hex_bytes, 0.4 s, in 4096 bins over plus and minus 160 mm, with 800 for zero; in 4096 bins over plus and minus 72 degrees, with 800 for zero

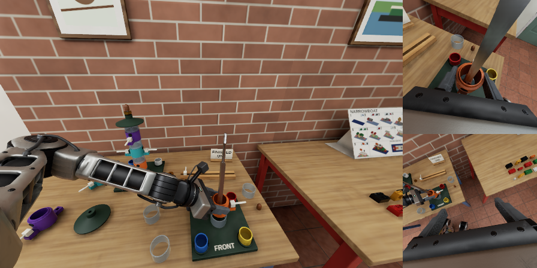R 363 68 77, 3 82 57, 100 0 -6, 110. L 62 393 303, 74 61 27, 35 -1 -94, 56. Base. Camera 502, 0 43 90, 100 0 0

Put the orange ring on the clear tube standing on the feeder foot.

80080080080080080000073A80089A80080080095C800800800
